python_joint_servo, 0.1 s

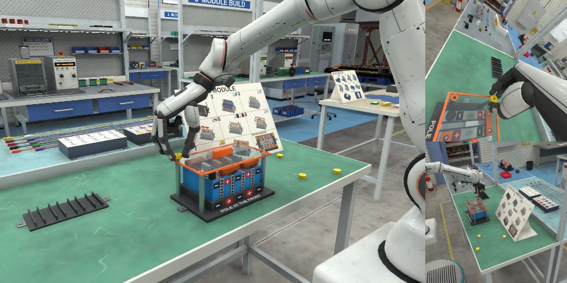R joints -10 19 96 24 61 -97, 623 221 149, 0 0 -100, 37 93 0, 19, tips 21 45 177, 34 83 178, 9 86 178, -14 57 94, -30 55 85. Torso joints 496. Base. Camera -107 625 438, 78 -56 -30, -58 -81 1
arm.servo_j([-0.166, 0.330, 1.674, 0.426, 1.058, -1.696])
arm.gripper.move(0.019)
arm.move_thumb(0.021, 0.045, 0.177)
arm.move_index(0.034, 0.083, 0.178)
arm.move_middle(0.009, 0.086, 0.178)
arm.move_ring(-0.014, 0.057, 0.094)
arm.move_little(-0.030, 0.055, 0.085)
torso.move(0.496)
base.move(0.000, 0.000, 0.000)

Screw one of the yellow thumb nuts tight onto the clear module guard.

arm.servo_j([-0.166, 0.331, 1.675, 0.426, 1.058, -1.697])
arm.gripper.move(0.000)
arm.move_thumb(0.023, 0.071, 0.168)
arm.move_index(0.032, 0.072, 0.174)
arm.move_middle(0.008, 0.072, 0.173)
arm.move_ring(-0.014, 0.057, 0.090)
arm.move_little(-0.029, 0.055, 0.081)
